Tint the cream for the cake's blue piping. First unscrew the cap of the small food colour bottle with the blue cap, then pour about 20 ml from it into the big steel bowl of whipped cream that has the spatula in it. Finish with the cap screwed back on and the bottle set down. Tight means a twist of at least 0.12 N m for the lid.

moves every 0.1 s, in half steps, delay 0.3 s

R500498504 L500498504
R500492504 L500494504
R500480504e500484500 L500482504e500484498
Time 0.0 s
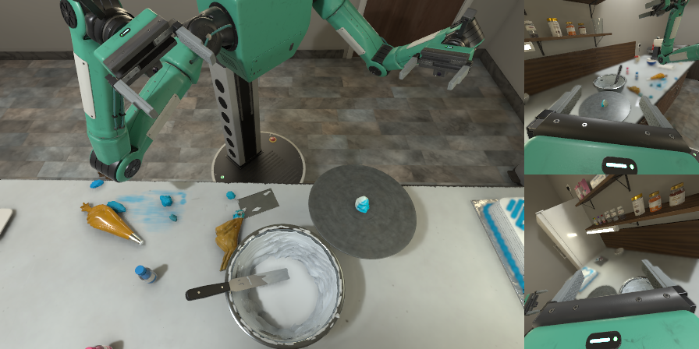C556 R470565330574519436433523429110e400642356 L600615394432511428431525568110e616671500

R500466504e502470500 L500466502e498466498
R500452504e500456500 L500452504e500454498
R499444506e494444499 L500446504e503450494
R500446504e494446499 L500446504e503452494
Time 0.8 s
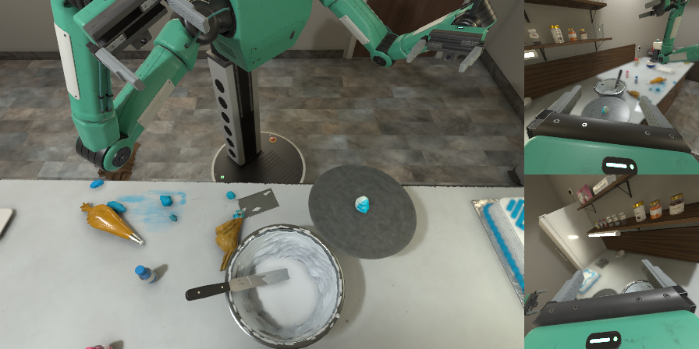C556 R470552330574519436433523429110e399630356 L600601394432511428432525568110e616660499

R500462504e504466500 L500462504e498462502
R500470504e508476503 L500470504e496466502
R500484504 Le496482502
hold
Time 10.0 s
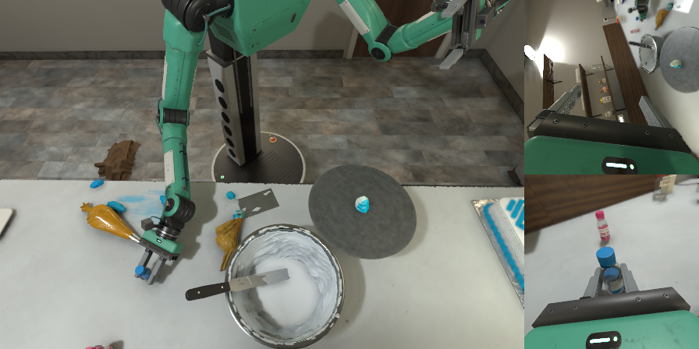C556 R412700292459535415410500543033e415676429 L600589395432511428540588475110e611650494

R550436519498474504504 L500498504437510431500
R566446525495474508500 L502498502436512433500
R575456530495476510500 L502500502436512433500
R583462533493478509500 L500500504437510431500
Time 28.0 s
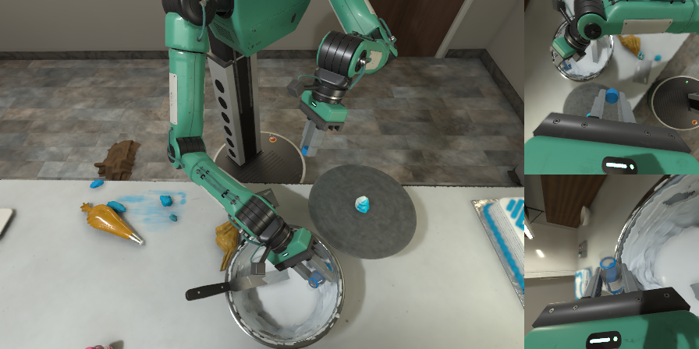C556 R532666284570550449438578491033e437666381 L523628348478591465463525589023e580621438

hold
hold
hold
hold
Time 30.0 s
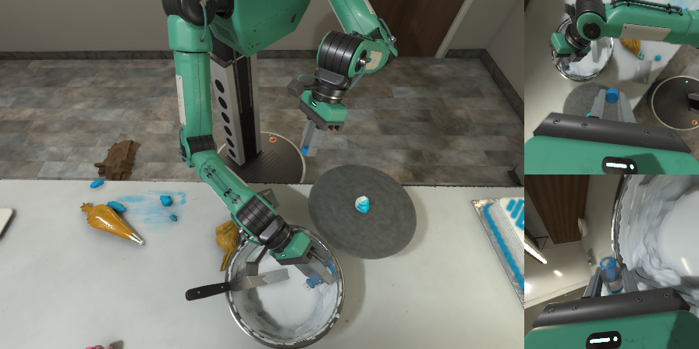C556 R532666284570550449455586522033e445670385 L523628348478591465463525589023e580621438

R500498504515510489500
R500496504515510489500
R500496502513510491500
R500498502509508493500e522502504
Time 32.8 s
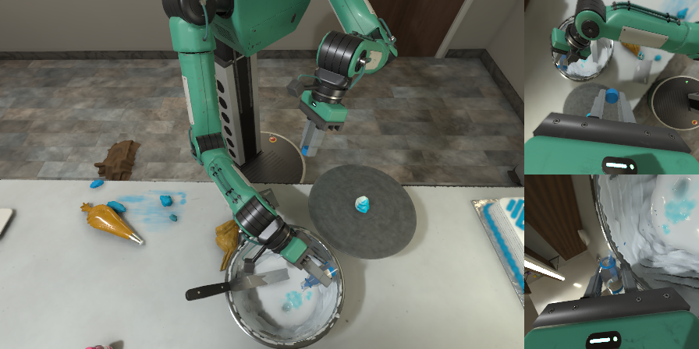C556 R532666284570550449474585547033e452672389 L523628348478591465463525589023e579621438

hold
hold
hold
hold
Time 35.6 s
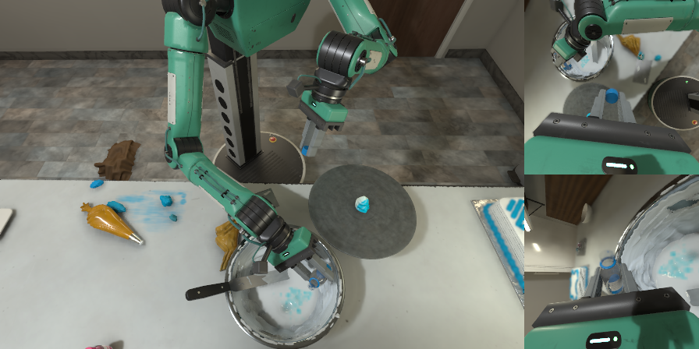C556 R532666284570550449434573480033e435665380 L523628348478591465463525589023e580621438

R500496504489492507500
hold
R502498504498498502500
hold
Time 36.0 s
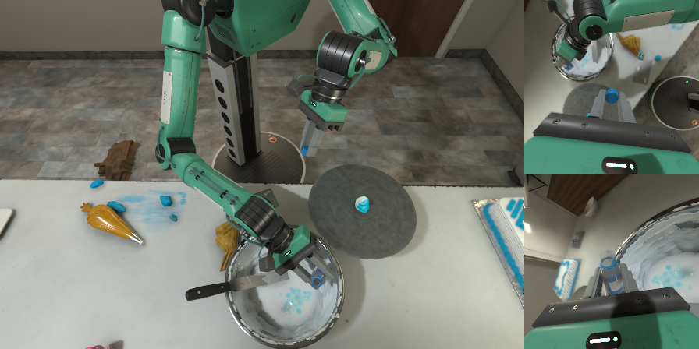C556 R532666284570550449430561463033e431662377 L523628348478591465463525589023e580621438

R500496502
hold
hold
hold
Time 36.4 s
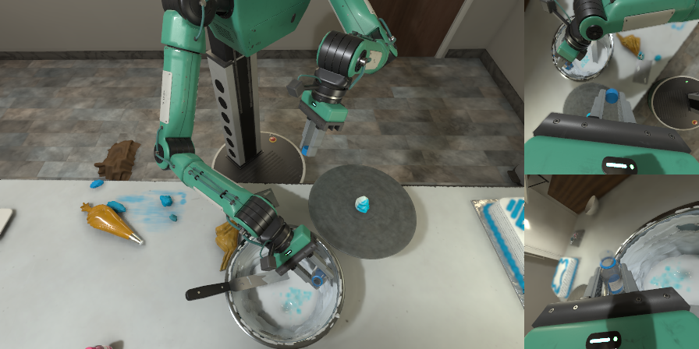C556 R532666284570550449430559460033e430661376 L523628348478591465463525589023e580621438

hold
R497496510496500502500e505506507
R494492517491500505500
R489488529485502509500
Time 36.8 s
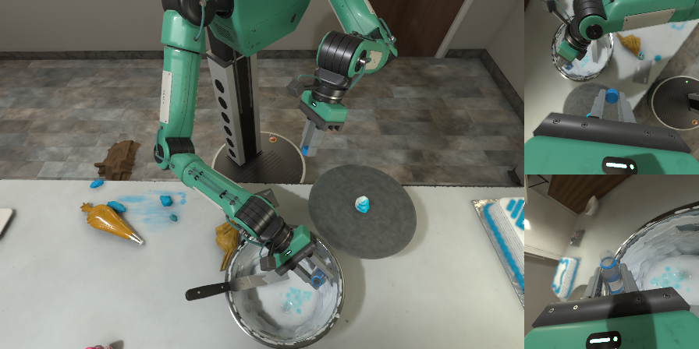C556 R532666284570550449430559460033e430661376 L523628348478591465463525589023e580621438

R484484539478502514500
R481482548474500517500
R478478554470500519500e474514534
R478476556468500519500e476518540
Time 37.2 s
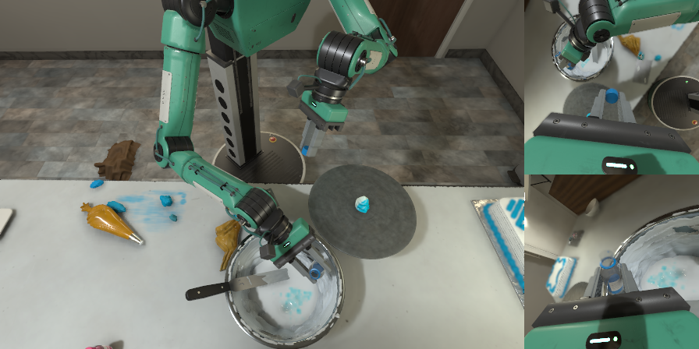C556 R530665288568549445427552456033e428662379 L523628348478591465463525589023e580621438

R478476558468500519500e476516540
R478476556468500519500e476514538
R478478556468500519500e478512540
R478478558468500519500e478512540
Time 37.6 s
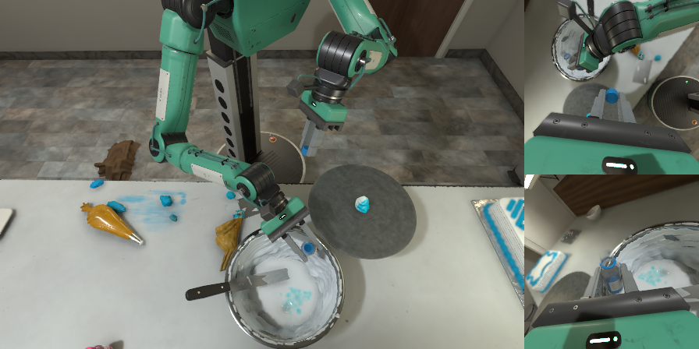C556 R526661299561544434421530447033e422666387 L523628348478591465463525589023e580621438

R478476558468500521500e478510540
R478476558468500521500
R480476558468500519500 L500496502
R480476558468500519500 L492498497
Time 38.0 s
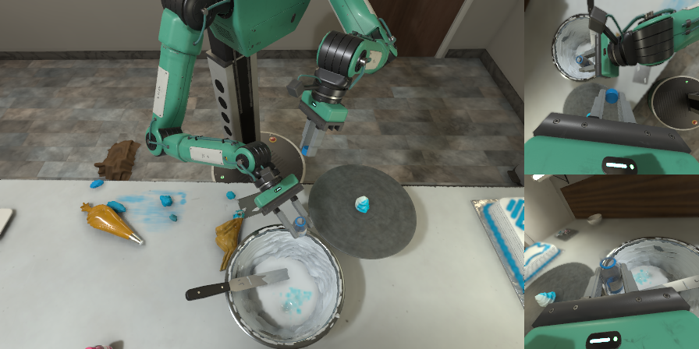C556 R521656311555536425418505443033e416668396 L523628348478591465463525589023e580621438

R478476556468502519500 L483500490
R481478552472502517500e475498530 L470506481
R483480545476500514500e469488511 L462508476
R489486531483500510500e476488502 L468514477
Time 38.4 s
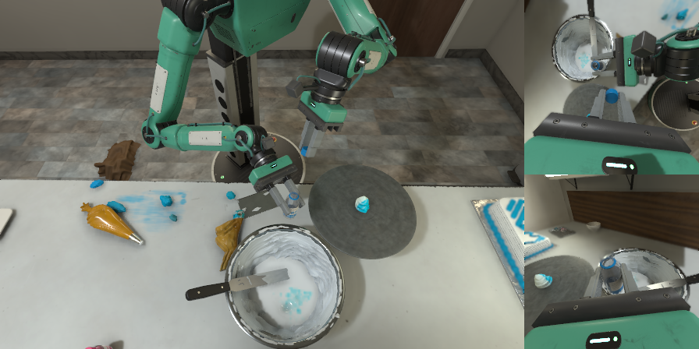C556 R516651324550525417419479445033e411670405 L522628347477591465463525589023e579621437

R494490521489500507500 L478518482
R499494512494500503500 L489516491
L496510498
hold
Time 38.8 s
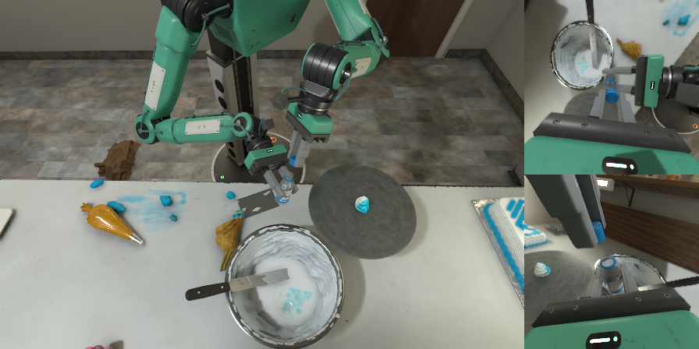C556 R513648332548517414422463450033e405668409 L515631342478591465463525589023e573619434

hold
L500498504
hold
hold
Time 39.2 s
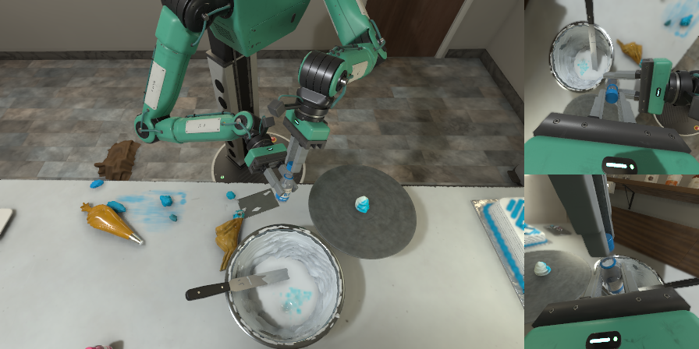C556 R513648332548516413422462450033e404668410 L514633341478591465463525589023e571620434

L500502504
L498508502
L496512500
L496512500
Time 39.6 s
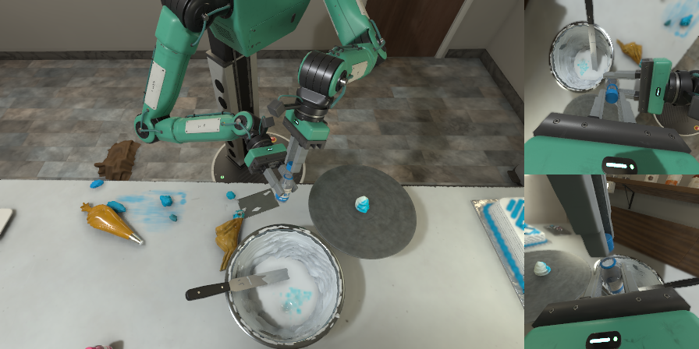C556 R513648332548516413422462450033e404668410 L514633341478591465463525589023e571620434

L496510500
L496508498
L498504500
hold
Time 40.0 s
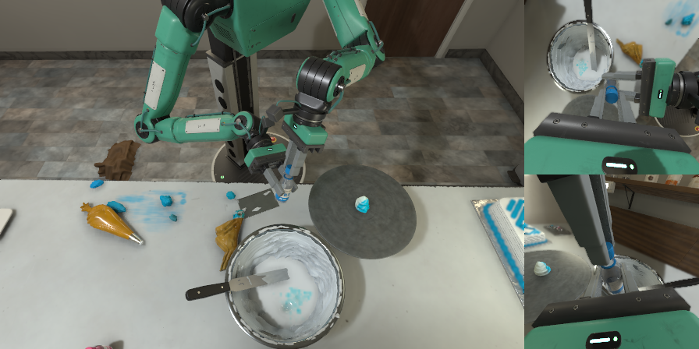C556 R513648332548516414422462450033e404668410 L513636340478591465463525589023e570621434

hold
L500500504490542483500
L500500504479584468500
L500500504476600461500e525466494
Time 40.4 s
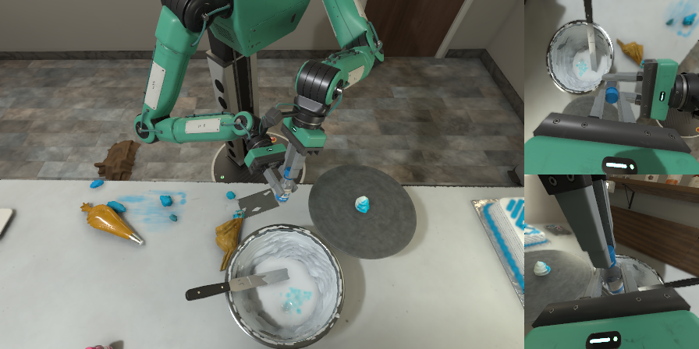C556 R513648332548516414422462450033e404668410 L513637339478591465463525589023e569621434

L500500504476600459500
L500500502476602459500
L500500504476602459500
L500500504476602459500
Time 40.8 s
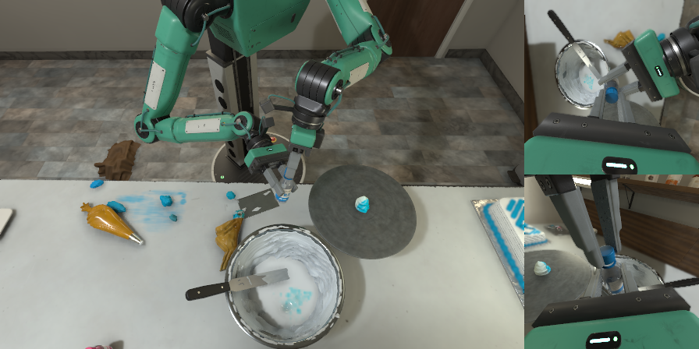C556 R513648332548516414422462450033e404668410 L513637339478591464524541588023e573617434

L500500504476602459500e515466495
L500500502476600459500
L500500502476600459500
L500500504476602459500
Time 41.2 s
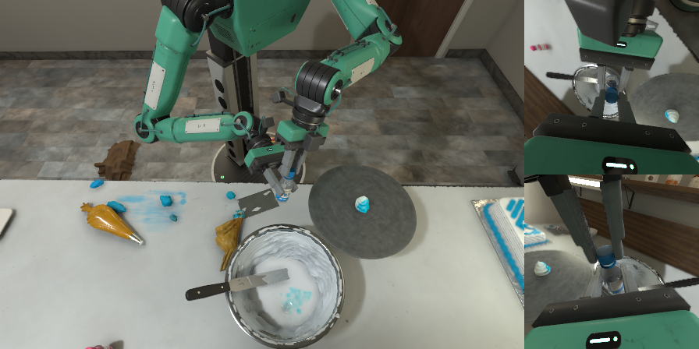C556 R513648332548516414422462450033e404668410 L513637339478591464586536536023e577611433

L500500504474602459500
L500500504474600459500e508470497
L500500502476600459500
L500500502476602459500
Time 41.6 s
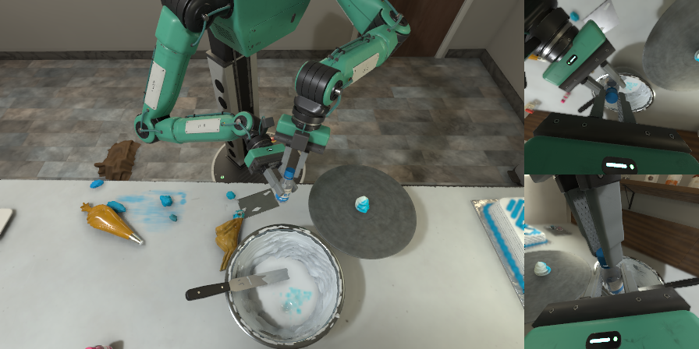C556 R513648332548516414422462450033e404668410 L513637339477591465592507461023e580605432

L500500502474602459500
L500498504474602459500
L500498504474600459500
L500500504474600461500
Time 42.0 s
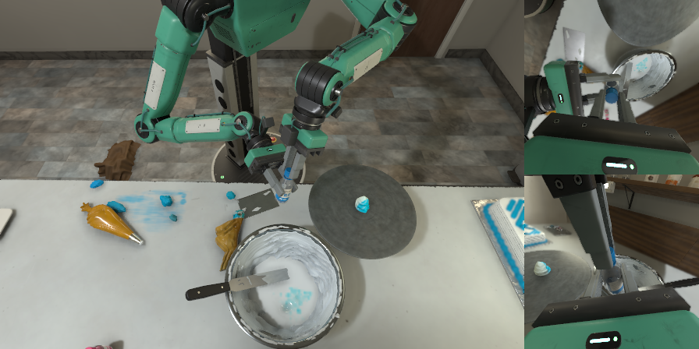C556 R513648332548516414422462450033e404668410 L513637339477591465537475411023e582600432

L500500502476602461500e500482498
L500498502474602459500
L500498502474602459500
L500498504474602461500
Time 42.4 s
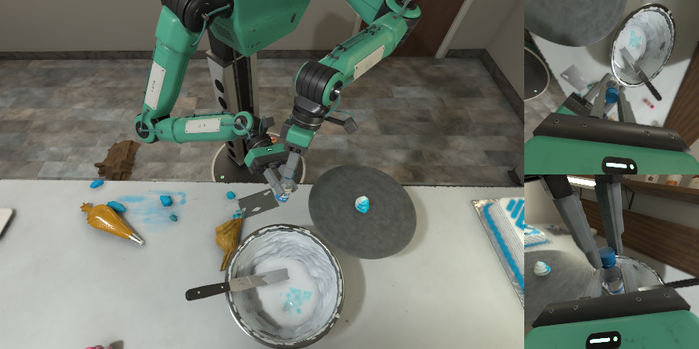C556 R513648332548516413422461450033e404668410 L513637339477591465459458419023e583597432

L500498504476594463500
L502498504484560476500e500486498
L500498504495524491500
L500498502500506498504
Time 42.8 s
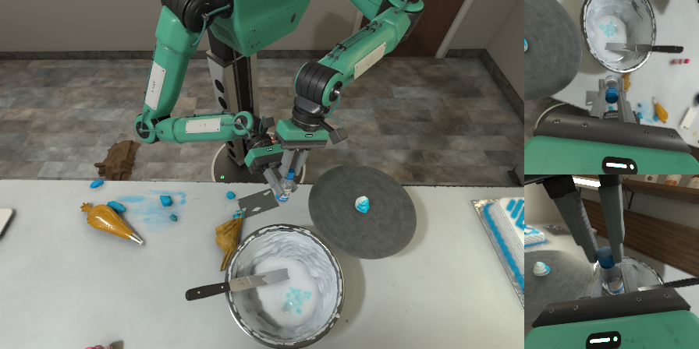C556 R513648332547516413422461451033e404668410 L513637339477591464407469479023e583593432

hold
L500498504
R502496504500496500500
hold
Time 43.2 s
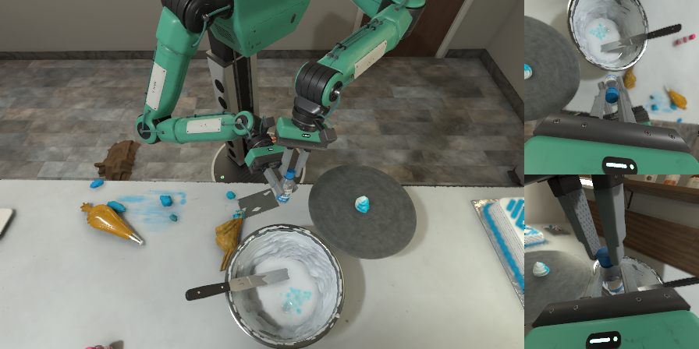C556 R513648332547516413422462451032e405669411 L513637339478591465403475497023e583591432

hold
R500498504 L500500504498504500527
hold
hold
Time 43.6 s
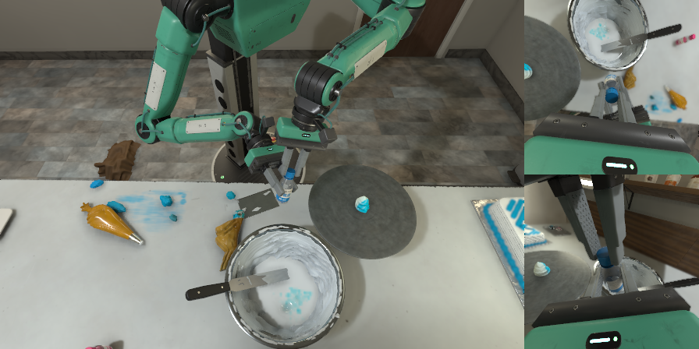C556 R513648332547515413422462451032e404669410 L513637339478591465403475497023e583591432

hold
L501488506
L507472513
L521454526
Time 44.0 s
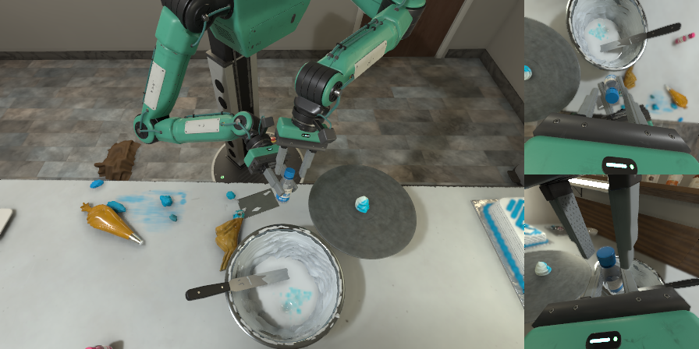C556 R513648332548516414423462450032e404668410 L513637339478591464403475498050e584591432

L540442542
L547446549
L544460543
L531476529
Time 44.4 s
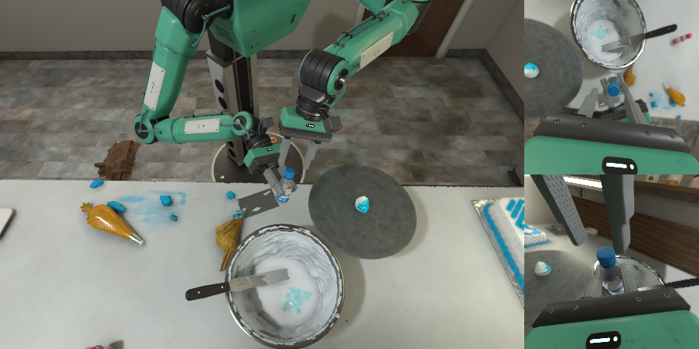C556 R513648332548516414422462450032e404668410 L516631343478591464403475498050e587589433

hold
hold
hold
hold
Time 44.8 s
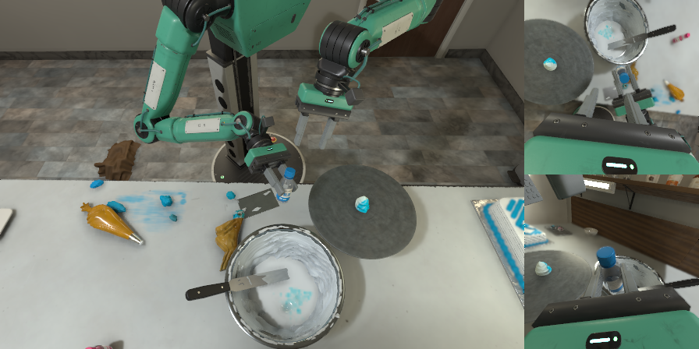C556 R513648332548516414422462450032e404668410 L524623350477591464403475498050e597585439

R492500499500504500500
R479506494500508498500
R457514484503512494500
R438522476505516492500e480496540 L500498504
